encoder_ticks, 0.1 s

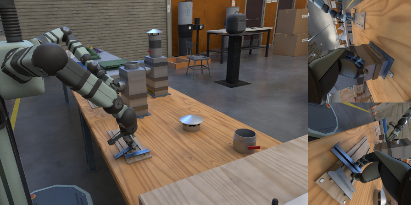R joints 133 68 1 95 7 -39 -154, 415 -395 33, 33 1 -94, -4 100 0, 20, tips 12 22 104, 20 54 105, 5 55 105, -8 36 47. L joints 114 43 34 119 -8 13 -136, 504 98 117, 66 -7 -75, 2 100 -7, 16, tips 13 -25 105, 20 -53 106, 6 -53 105, -8 -34 55. Torso joints 677. Base. Camera 167 -1201 521, 38 86 -34, 91 -42 -4
3556,2824,2064,3125,2132,1607,292,20,12,22,104,20,54,105,5,55,105,-8,36,47,3349,2542,2435,3403,1961,2196,502,16,13,-25,105,20,-53,106,6,-53,105,-8,-34,55,677,0,0,2048

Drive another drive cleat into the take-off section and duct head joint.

3620,2826,2028,3145,2155,1605,296,6,15,42,98,18,43,102,4,47,102,-8,36,47,3373,2553,2428,3447,1973,2220,504,18,13,-25,105,20,-54,106,6,-54,105,-8,-34,55,678,0,0,2048
